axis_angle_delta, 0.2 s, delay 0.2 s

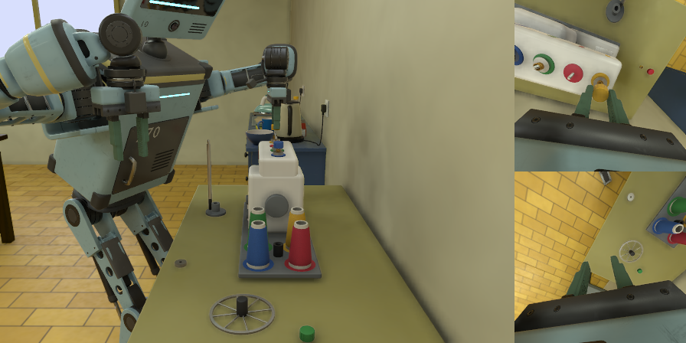R 398 -405 343, 0 0 -100, 33 95 0, 38. L 386 241 304, 0 0 -100, -56 83 0, 26. Base. Camera 968 -958 517, -46 85 -27, 88 48 0

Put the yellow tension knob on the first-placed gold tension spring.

right position: 0.0 0.0 0.0
left position: 0.0 0.0 -0.9; gripper: 0.0
base: 0.0 0.0 0.0
